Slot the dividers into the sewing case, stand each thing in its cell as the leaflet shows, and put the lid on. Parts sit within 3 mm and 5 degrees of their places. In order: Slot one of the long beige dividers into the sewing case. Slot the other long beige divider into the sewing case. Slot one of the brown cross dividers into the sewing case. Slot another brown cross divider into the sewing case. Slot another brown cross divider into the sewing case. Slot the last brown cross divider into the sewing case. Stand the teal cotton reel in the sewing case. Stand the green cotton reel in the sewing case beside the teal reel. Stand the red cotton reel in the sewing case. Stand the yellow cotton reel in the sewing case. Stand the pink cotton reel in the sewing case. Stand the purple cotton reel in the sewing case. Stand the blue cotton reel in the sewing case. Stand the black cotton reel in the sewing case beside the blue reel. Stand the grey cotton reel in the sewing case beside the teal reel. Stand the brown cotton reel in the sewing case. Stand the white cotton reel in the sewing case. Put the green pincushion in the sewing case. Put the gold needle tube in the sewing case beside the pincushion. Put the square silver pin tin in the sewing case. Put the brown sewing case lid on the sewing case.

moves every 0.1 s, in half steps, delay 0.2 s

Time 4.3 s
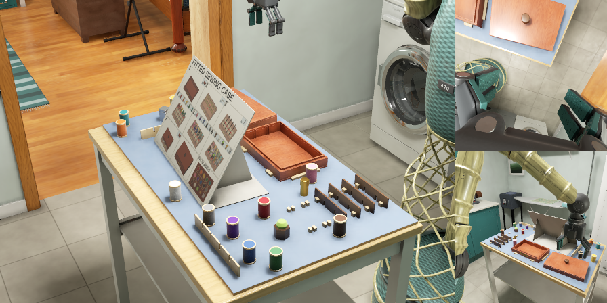C532 R526697772500600499450501587112e601570709

hold
B505500503
B518500511
B533501521
R492504490 B543501527
B545501526
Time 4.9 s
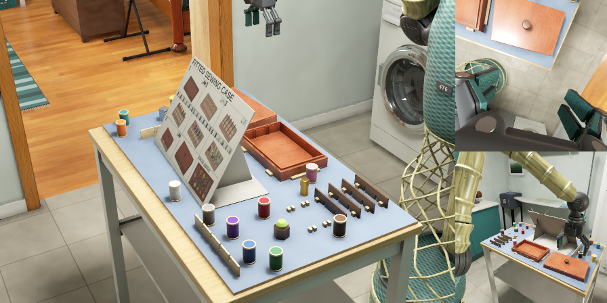C532 R521697767500600499449501586112e598570706

B538501523
B525500516
R506496506
R506496506
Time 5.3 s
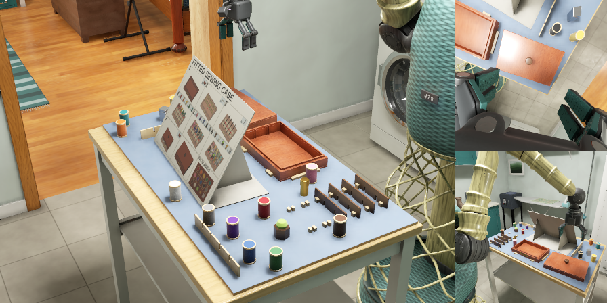C532 R500698742501600499442501582112e583570688

hold
hold
hold
hold
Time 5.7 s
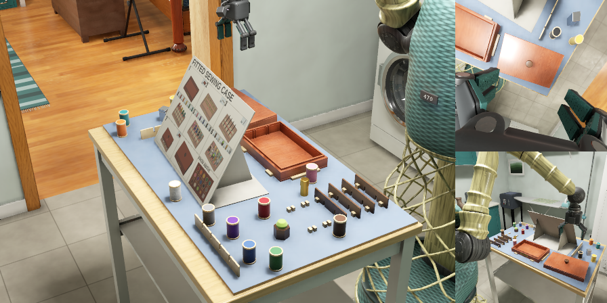C532 R500697742500600499442501581112e581570686

hold
hold
hold
R482520487498502503460
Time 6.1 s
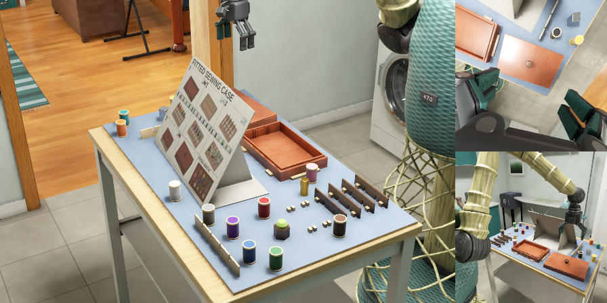C532 R500697742500600499442501581112e581570686

R464544474495506509460
R449562465493510512460
R440572460492510514460e446520521
R438576456491510516460e441522525
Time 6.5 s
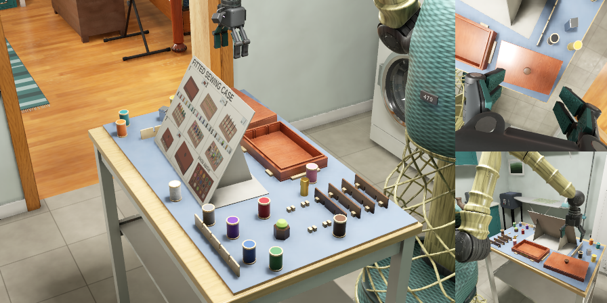C532 R495703738496600497444501583086e578571688

R439576455490510517466e441522533
R438574456492510518500e442522540
R439574457493510517500e440524546
R443568459494510515500e445524549
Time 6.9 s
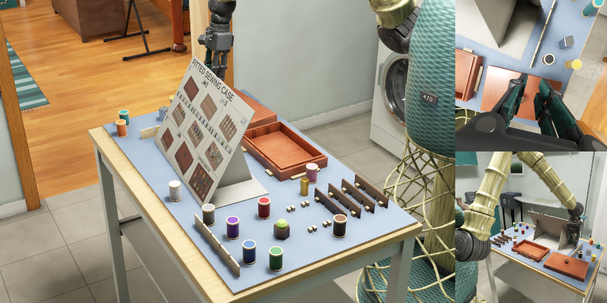C532 R481720728485598491451500587024e565576693

R450558466494508515500e451524548
R464542474494506510500e463518536
R478526482e474512524
R489512491e486506515
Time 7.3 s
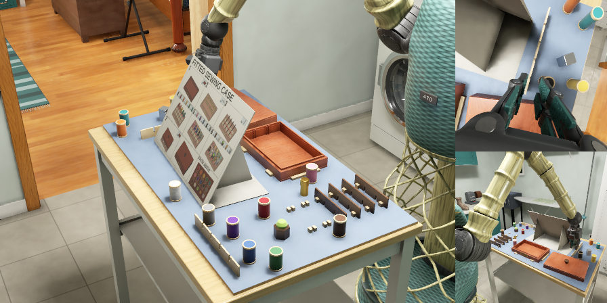C532 R469734721475596488457500590024e553582701

Re498500508
hold
hold
hold
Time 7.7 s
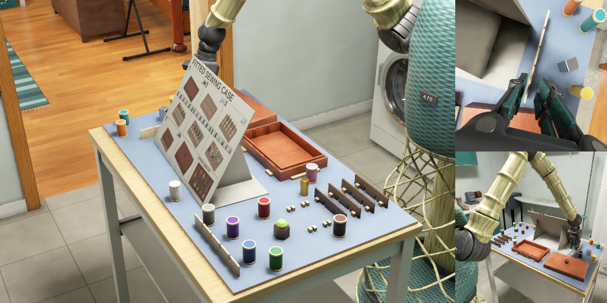C532 R467737719474596487458500591024e550584704

hold
hold
R501520498501498503494
R500540496501496503500
R499550497e467522529
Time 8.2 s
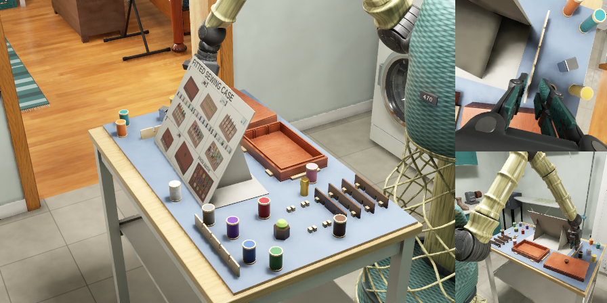C532 R467737719473596487457500590024e550584704

R498548499e467524525
R500538496e472520528
R503526499500500500500e480514526
R502514501
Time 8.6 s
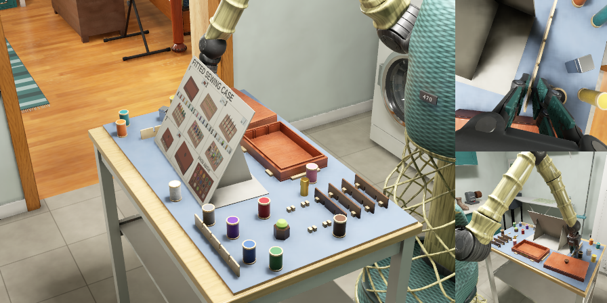C532 R467748718473595487456500590018e543588711

hold
R501498498
hold
hold
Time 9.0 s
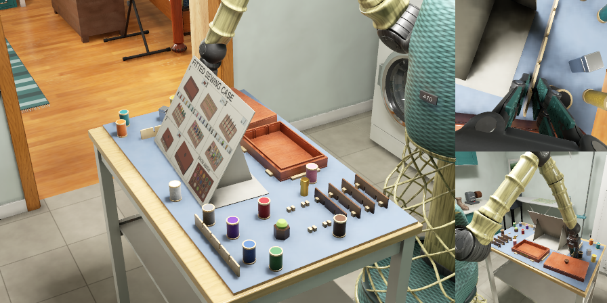C532 R467750719473595487456500590018e540590714

hold
R500500500500500500482
hold
hold
hold
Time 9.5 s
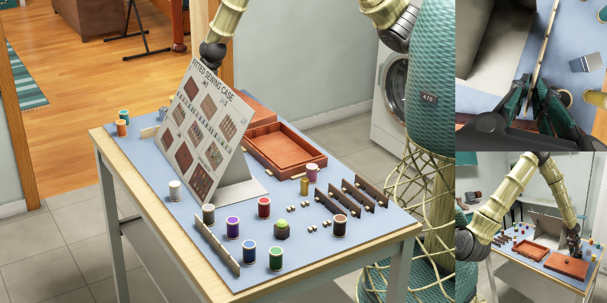C532 R467750719473595487456500590017e540590714

hold
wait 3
R501476498
R503454502500498500500
R509436517500494500500
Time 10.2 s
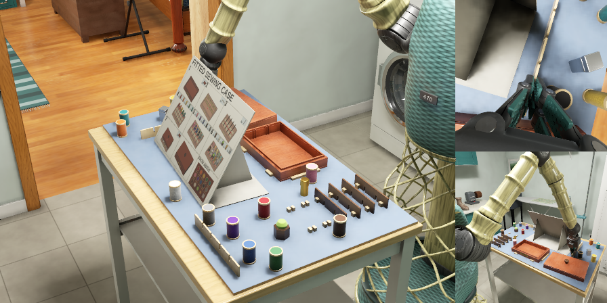C532 R467750719473595487456500590003e540590714

R514430536500490500500e545462499
R522442564500482500500e537464536
R535460583501474498500
R548478588499468497500
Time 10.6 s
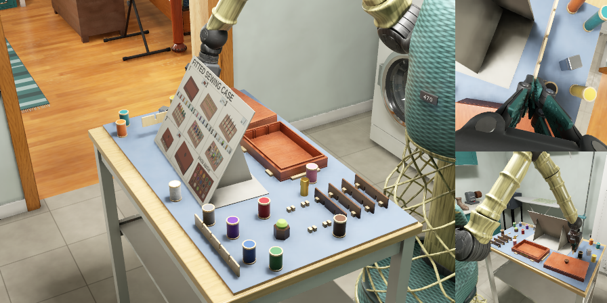C532 R468738722473595486452500588003e549583712

R558488583500464500500
R570494567500462500500e534478596
R580496549501462498500
R585496529501464498500
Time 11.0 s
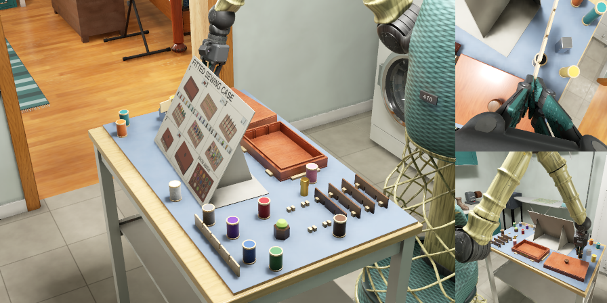C532 R478732741477595480433500574003e555576733

R586496511501464498500
R584496491501462498500
R576496473501462498500e536482514
R562496450501462498500e525486494
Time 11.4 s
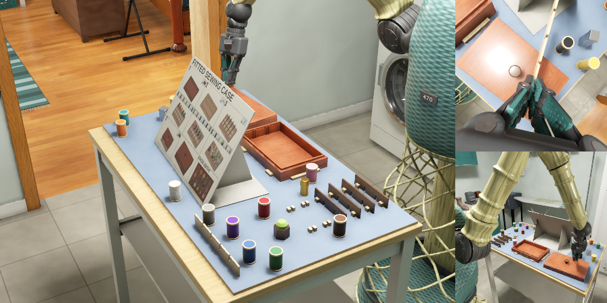C532 R496731748484595474415500553003e565572749

R546498430500462500500e511490481
R533502413500462500500
R522504404500462500500
R514506401500462500500
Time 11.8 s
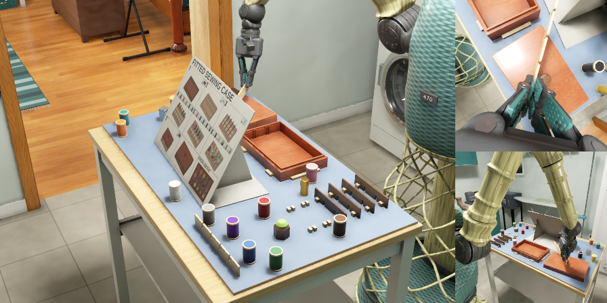C532 R510730738492595471404500527003e571569749

R512506400498462499500
R511508399498462499500e479508457
R511510399498462499500e477510449
R511510399498462499500e477512452
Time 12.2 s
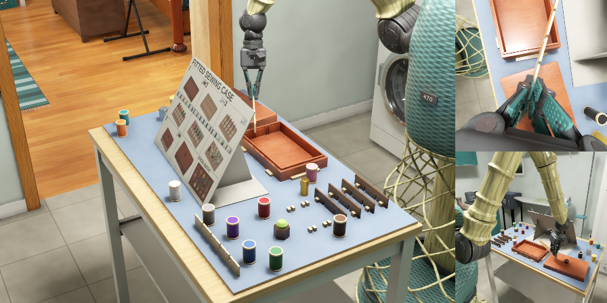C532 R514732717500596471400500498003e568569741

R510508401498464499500e478512455
R509510410497466501500e478514455
R507512421497470501500e478514459
R506516443498480499500e478516475
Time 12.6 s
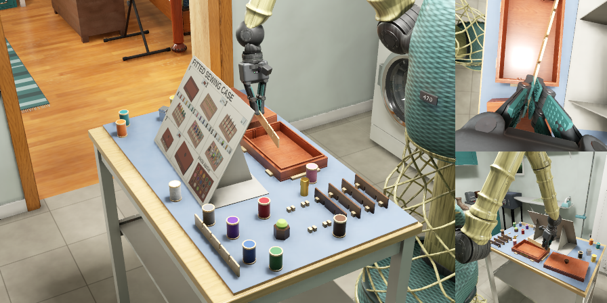C532 R516734696509596473405501470003e563571728

R502518469498488499500e478514490
R500512488e486508501
Re495502504
hold
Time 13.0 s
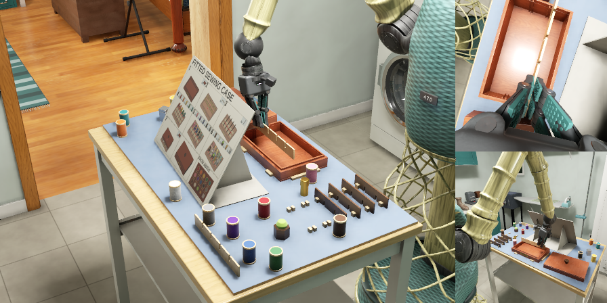C532 R517737683514596474411500454003e559575721

R503498499
hold
hold
hold
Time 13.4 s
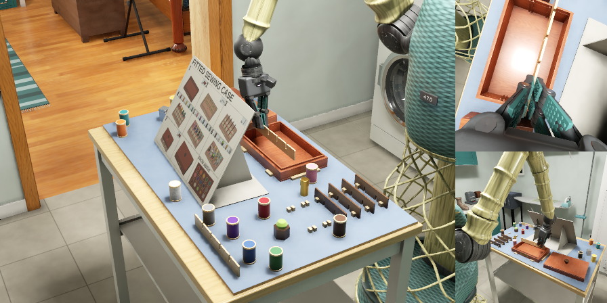C532 R517738683514595473411500454003e558575721

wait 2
R501502503503500502500
R501504505505500503500
R502506504505502503500
R502506501
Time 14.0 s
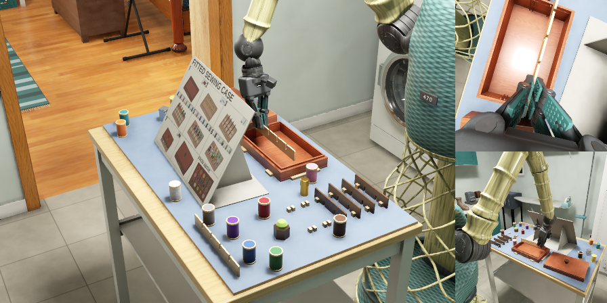C532 R517738683513596475411500454003e558575720

R503506495502500501500
R504504493
R503508495498500499500
R502514497495500497500
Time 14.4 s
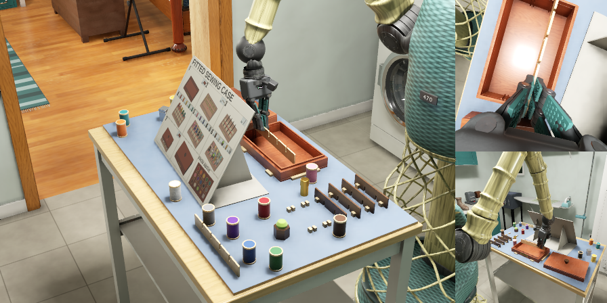C532 R518740683512597477411500454003e558575718

R502512497
hold
hold
R502492497
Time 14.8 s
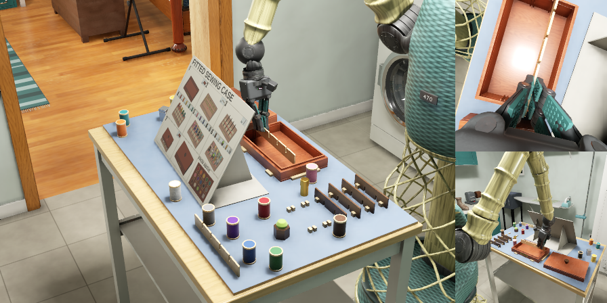C532 R518740684513596475411500454003e556576720

R501478498
R501478498497500498500
hold
hold
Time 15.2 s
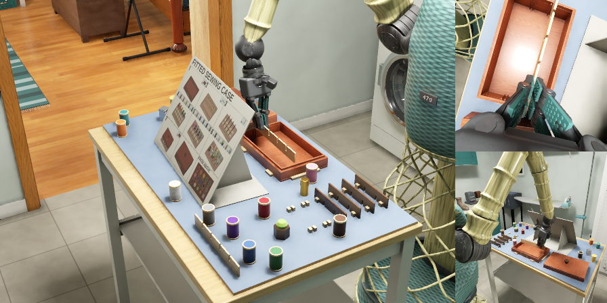C532 R518738683513596475411500454003e558575720

hold
hold
hold
hold
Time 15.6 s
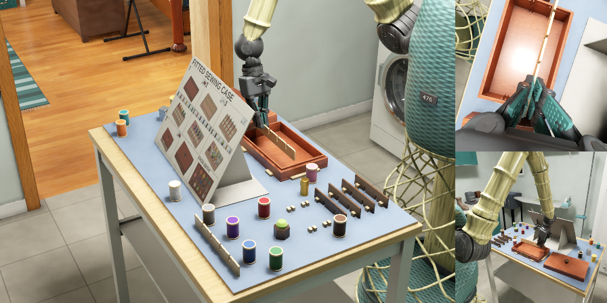C532 R518737683514595474411500454003e559575722

hold
hold
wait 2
R500504500502500501500
R499508502503500502500
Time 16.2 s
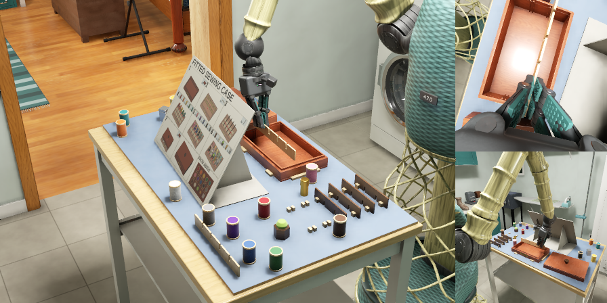C532 R518737683514595474411500454003e559574722

R500508500505500503500
R501506498
R503504495
R506504494
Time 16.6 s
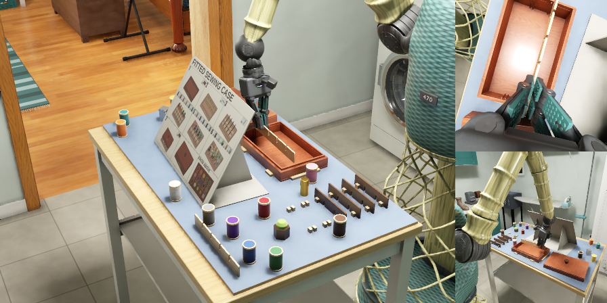C532 R518739684513596476411500454003e558575719

R506510494498500499500
R503516495497498498500
hold
R504508493
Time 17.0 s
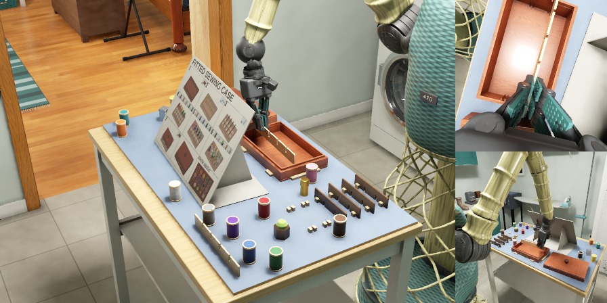C532 R518740684512596475411500455003e557575720

hold
hold
R504482493e515488497
R502456497e538474499
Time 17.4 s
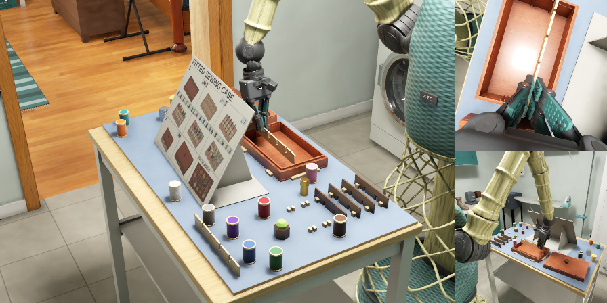C532 R518740684513596475411500454003e556576721

R491446516e539474516
R475454543497498501500e524482530
R459476566498496499500e503496539
R450494577e485508542
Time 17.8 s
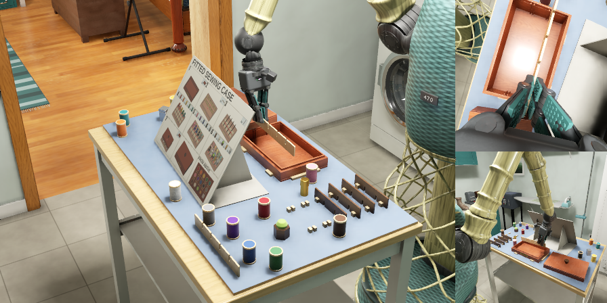C532 R517732685513596475412500453003e563572721

R450502582500498500500e479514543
R451500583502496501500
R451498583
R450500582500498500500e479516539
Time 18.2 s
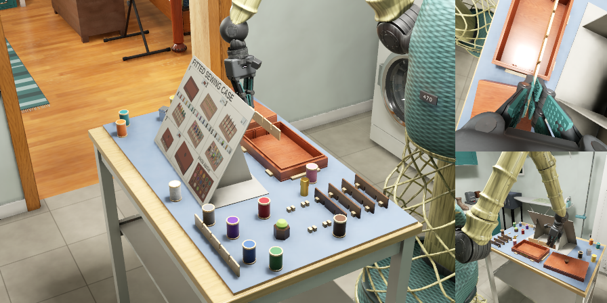C532 R506730703514595474413499451003e561573731

R450500582500496500500e478518538
R450500582
R450500582502498501500
R451500583502496501500e478522538
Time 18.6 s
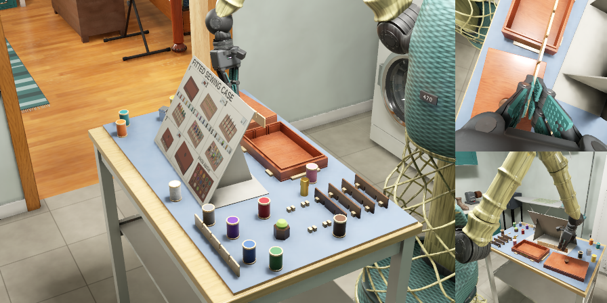C532 R495730721515595474414499449003e556576741

R451498580e478524533
R453502577500496500500e477526535
R465516559e474528529
R479530536e472528520
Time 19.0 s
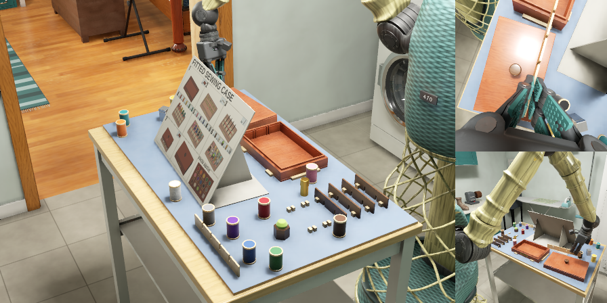C532 R484730739515595474415499447003e552581750

R491534516502498501500e475524511
R496530502e481518505
R501522498e486514504
R501516498
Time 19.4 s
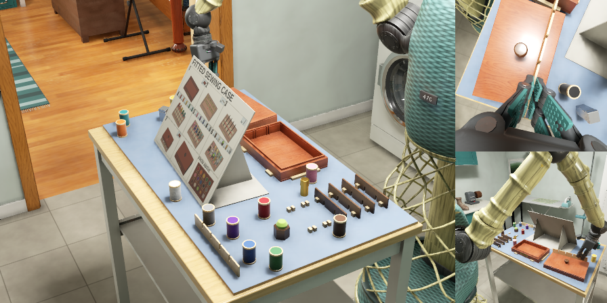C532 R479737746516595475416500446003e546587755

R501514498
R501514498
R501512498
R503510499
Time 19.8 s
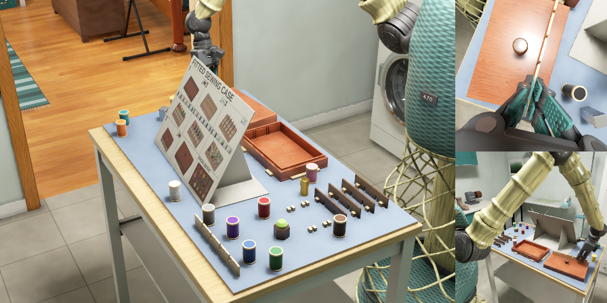C532 R479741746516596475416500446003e544589756

R503508499
hold
hold
R501504498
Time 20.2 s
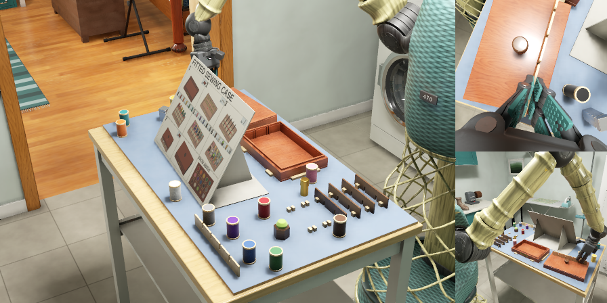C532 R479742746516595474416499446003e542591758

R501506498
R501508498
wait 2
R501486498
R503466495
R520456470502502501500
R536462442e530464462
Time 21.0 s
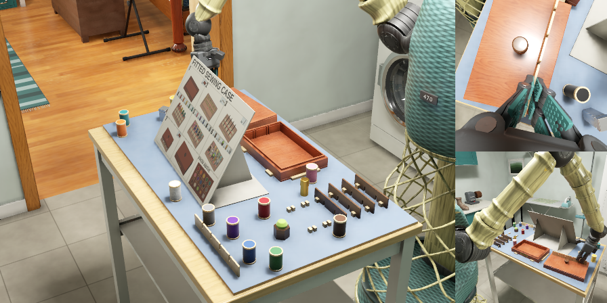C532 R479742746516595474416499446003e543590757

R547476423500502500500e527466453
R553488415499504497500e524472456
R553494415498504499500e523476460
R553496415498504499500e522478462
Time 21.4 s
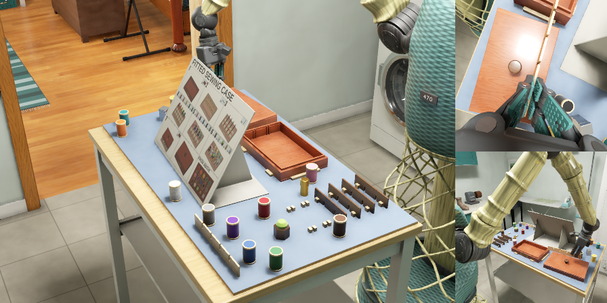C532 R486734736515596475415499447003e550583749

R555496411498504499500e521480461
R555498411498504499500e519482460
R554500413e518484462
R553502415498504499500e516486461
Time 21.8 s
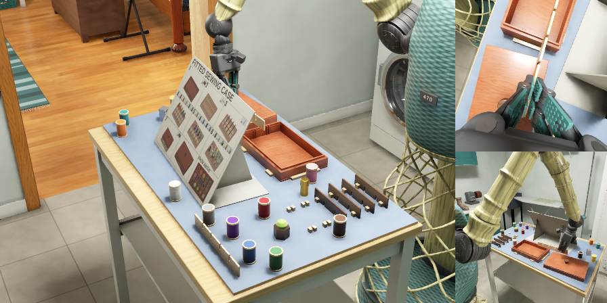C532 R497733717515596474414500450003e555577740

R553502415e516488461
R553504415498504499500e513490461
R547506423e509494466
R539510437498502499500e502498473
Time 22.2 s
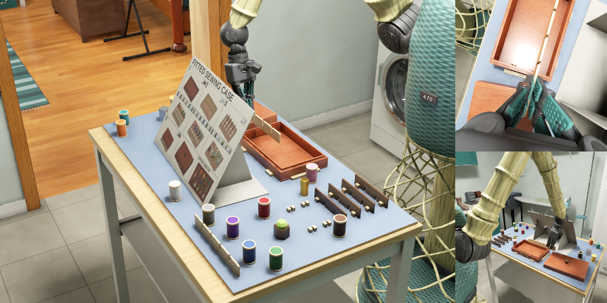C532 R509734698514595474412500452003e558574730

R524516459
R513518478
R505510491
R501502498499502502500
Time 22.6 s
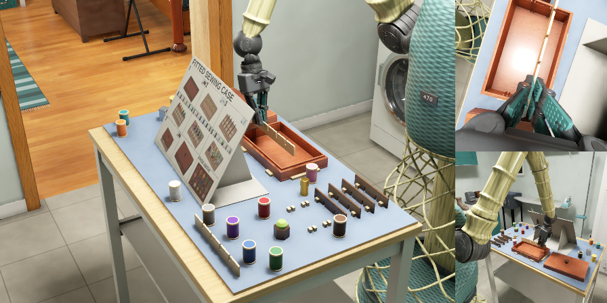C532 R518736684514595474411500454003e559574722

hold
R500498500500500500500
R500500500
hold
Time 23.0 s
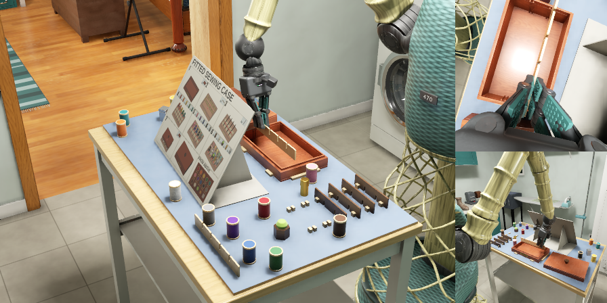C532 R518737683513595473411500454003e558575723

hold
hold
hold
R499504502502500501500
R498508503503500502500
